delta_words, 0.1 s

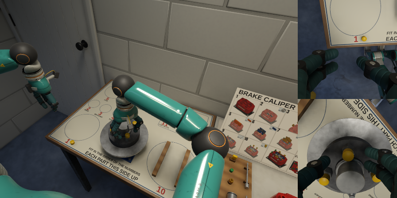R -62 553 403, 1 100 -1, -93 0 -37, 52, tips 0 -35 145, 12 34 146, -12 34 147. L -387 500 485, 1 100 0, 85 -1 -53, 27, tips 0 23 145, 12 -21 146, -12 -22 147. Base. Camera 710, 3 67 74, 100 -5 0

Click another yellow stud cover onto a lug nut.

R left 10 up 5 near 4 tipaway 0 open 1t500500500i500501500m500500500 L right 0 open 1t500500500i500500500m500500500
